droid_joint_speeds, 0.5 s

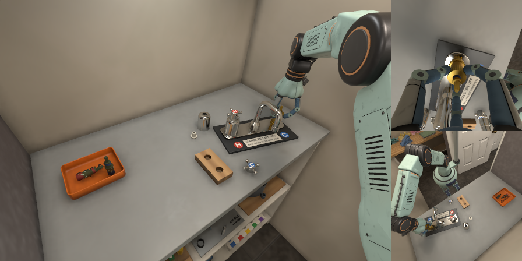R joints 45 34 69 9 68 164, 418 -416 68, 1 0 -100, -85 53 -1, 31, tips 0 -22 147, 20 12 146, -22 11 146. Torso joints 166. Base. Camera 122 237 490, 60 -48 -64, -59 -80 5

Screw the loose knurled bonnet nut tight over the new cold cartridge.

[0.00, 0.01, -0.01, 0.00, 0.01, -1.18, 0.68, 0.000, -0.044, 0.011, 0.043, 0.022, 0.014, -0.043, 0.025, 0.015, 0.000, 0.000, 0.000, 0.000]
